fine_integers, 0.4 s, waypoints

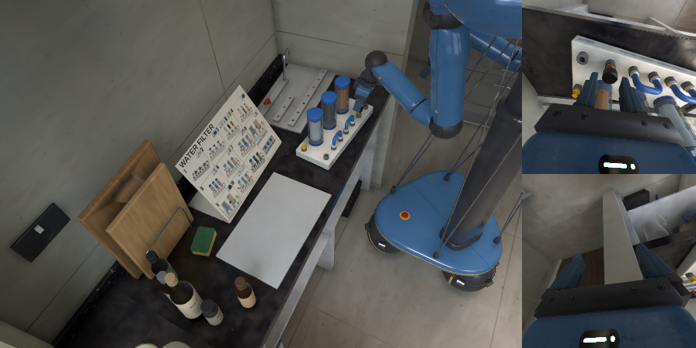R 355 -82 868, 27 13 -95, -43 90 0, 94. L 332 275 870, 18 11 -98, -54 84 0, 40. Base. Camera -616 1003 1988, 59 -17 -79, -43 -89 -13
35518,-8233,86797,-6342,27728,956,9400,33175,27518,87006,-8296,28159,883,3956,0,0,0

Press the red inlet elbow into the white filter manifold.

35547,-8228,86764,-6342,27728,958,9400,36263,24946,89207,-10113,27705,1092,3956,-19,43,3
